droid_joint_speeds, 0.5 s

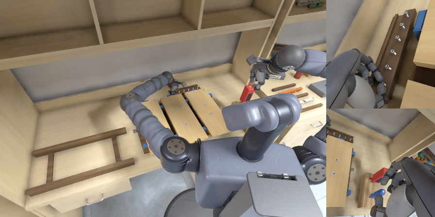R joints 146 35 -87 116 -70 95 -98, 360 -81 1135, 0 0 -100, 100 0 0, 10, tips 18 29 106, 18 65 108, 6 43 74, -10 40 66, -22 39 59. L joints 89 44 -98 78 81 -45 18, 681 241 785, 1 0 -100, -94 35 0, 0, tips 17 -35 107, 19 -54 108, 7 -44 71, -10 -40 63, -21 -39 56. Torso joints 532. Base. Camera -271 243 1624, 69 5 -72, 8 -100 1

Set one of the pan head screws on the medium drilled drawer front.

[0.00, 0.00, 0.00, 0.00, 0.00, 0.00, 0.00, 0.90, 0.000, 0.000, 0.000, 0.000, 0.000, 0.000, 0.000, 0.000, 0.000, 0.000, 0.000, 0.000, 0.000, 0.000, 0.000, 0.04, 0.01, 0.03, 0.01, 0.02, -0.06, -0.01, 1.00, 0.000, 0.000, 0.000, 0.000, 0.000, 0.000, 0.000, 0.000, -0.002, 0.000, 0.000, 0.000, 0.000, 0.000, 0.000, 0.000, 0.000, 0.000, 0.000]
